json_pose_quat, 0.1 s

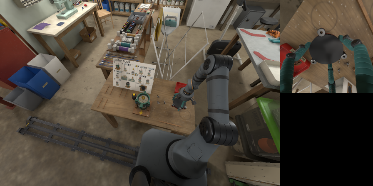R 511 -56 67, 0 0 -100, -100 -1 0, 109. Base. Head 15 57. Camera 7 186 914, 52 14 -84, 25 -97 0
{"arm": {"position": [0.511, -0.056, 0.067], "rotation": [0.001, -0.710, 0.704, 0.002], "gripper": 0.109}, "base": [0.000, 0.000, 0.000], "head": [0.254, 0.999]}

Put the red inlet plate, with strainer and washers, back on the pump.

{"arm": {"position": [0.506, -0.038, 0.097], "rotation": [-0.001, -0.710, 0.704, 0.003], "gripper": 0.102}}
